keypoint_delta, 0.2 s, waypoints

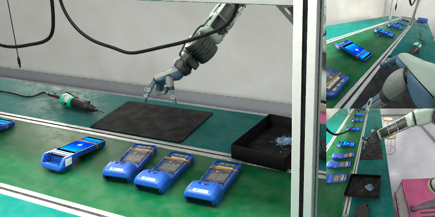R -61 634 1613, -23 82 -52, -93 -3 37, 81, tips 13 -10 103, 20 89 105, 6 89 105, -8 34 55, -18 32 49. Camera 1496, -3 38 92, 100 8 0

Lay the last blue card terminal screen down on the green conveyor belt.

R507492517494500500503501499t500500500i500500500m500499500r500500500l500500500
